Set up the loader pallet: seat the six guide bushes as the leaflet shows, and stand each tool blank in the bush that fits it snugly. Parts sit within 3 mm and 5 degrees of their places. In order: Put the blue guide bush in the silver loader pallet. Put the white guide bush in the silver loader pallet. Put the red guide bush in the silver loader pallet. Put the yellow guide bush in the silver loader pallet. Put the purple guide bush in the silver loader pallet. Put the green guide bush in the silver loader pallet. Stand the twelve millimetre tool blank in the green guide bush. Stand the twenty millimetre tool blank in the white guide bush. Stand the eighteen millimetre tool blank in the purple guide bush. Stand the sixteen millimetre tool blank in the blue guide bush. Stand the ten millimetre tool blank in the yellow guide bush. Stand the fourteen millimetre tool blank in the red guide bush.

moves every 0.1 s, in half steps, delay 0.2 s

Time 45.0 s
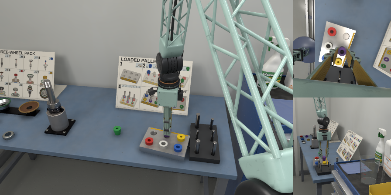C534 R518682451501600500517500599036e525485416

R500510500
R500510500
R500512500
R500512500
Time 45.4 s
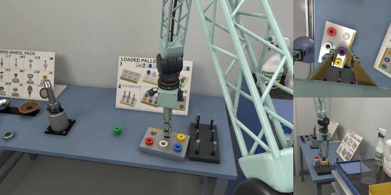C534 R518684451501600500517500599036e525486417

R500512500
R500512500
R500512500
R500512500
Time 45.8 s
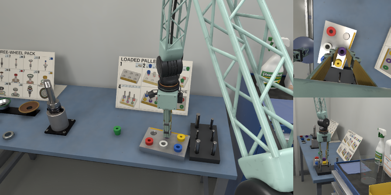C534 R518686451501600500517500598036e524488419

R500510500
R500508500
hold
hold
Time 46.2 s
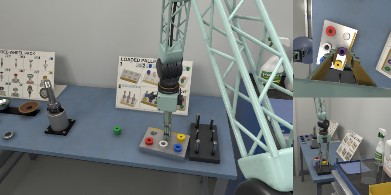C534 R518688451501600500517500599036e524490420

R502502500500500500516
R502500500
R500498500
R500492500
R500472500
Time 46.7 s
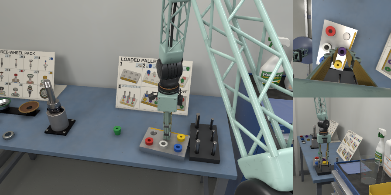C534 R518688451501600500517500599049e524490420

R498450502
R479438504
R457444511
R425462519
